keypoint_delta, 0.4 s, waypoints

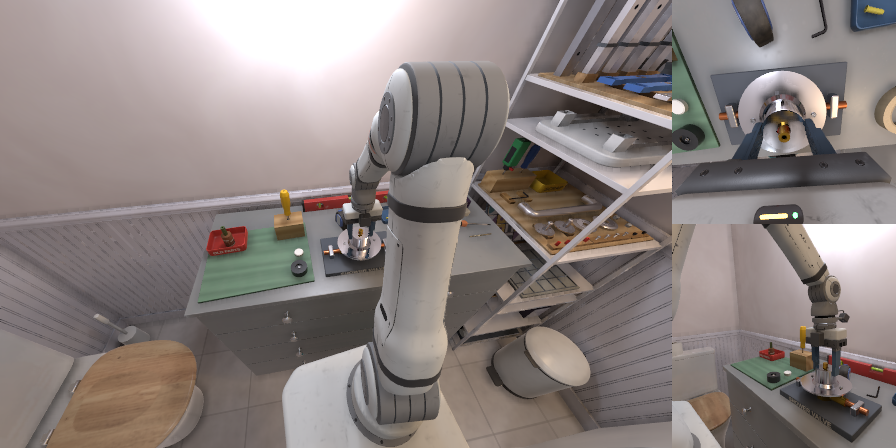R 81 553 512, 3 100 1, 99 -3 16, 58. Base. Camera 664, 0 70 71, 100 0 0

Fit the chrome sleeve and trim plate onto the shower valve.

R500503500509499502490500499 B501500500
